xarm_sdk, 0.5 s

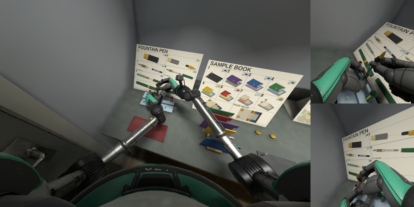R 557 -8 132, 17 85 -49, 98 -18 3, 6, tips 16 36 124, 24 57 125, 6 57 126, -10 43 56, -22 41 51. L 554 0 60, 77 -39 -50, -46 -89 0, 9, tips 15 -34 124, 24 -58 125, 5 -58 125, -10 -43 56, -22 -41 51. Base. Head 1 50. Camera 98 1 572, 60 1 -80, 2 -100 0
right.set_servo_cartesian([557.5, -7.9, 132.2, 176.5, -60.4, 82.7])
right.set_gripper_position(49)
right.move_thumb(15.8, 36.5, 124.2)
right.move_index(23.6, 56.5, 125.1)
right.move_middle(6.2, 57.5, 125.6)
right.move_ring(-10.0, 43.2, 55.8)
right.move_little(-21.7, 41.4, 51.3)
left.set_servo_cartesian([554.0, -0.3, 60.3, -179.6, -60.1, -27.6])
left.set_gripper_position(78)
left.move_thumb(14.5, -34.1, 124.2)
left.move_index(23.7, -58.1, 125.5)
left.move_middle(5.5, -57.9, 124.6)
left.move_ring(-10.0, -43.1, 55.9)
left.move_little(-21.8, -41.4, 50.9)
base.move(0.0, 0.0, 0.0)
head.move(1.0, 50.1)

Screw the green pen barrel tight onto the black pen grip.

right.set_servo_cartesian([557.8, -8.4, 106.0, 176.8, -60.3, 82.0])
right.set_gripper_position(0)
right.move_thumb(15.3, 48.5, 120.1)
right.move_index(22.6, 51.8, 123.6)
right.move_middle(5.6, 49.9, 122.0)
right.move_ring(-10.4, 42.7, 55.9)
right.move_little(-21.0, 40.7, 51.9)
left.set_servo_cartesian([554.3, -0.5, 60.1, -179.6, -60.1, -27.6])
left.set_gripper_position(0)
left.move_thumb(16.8, -49.1, 119.6)
left.move_index(21.6, -48.9, 121.9)
left.move_middle(5.3, -52.2, 122.0)
left.move_ring(-10.1, -43.4, 55.8)
left.move_little(-21.3, -41.2, 51.4)
base.move(0.1, 0.0, 0.0)
head.move(0.9, 50.1)
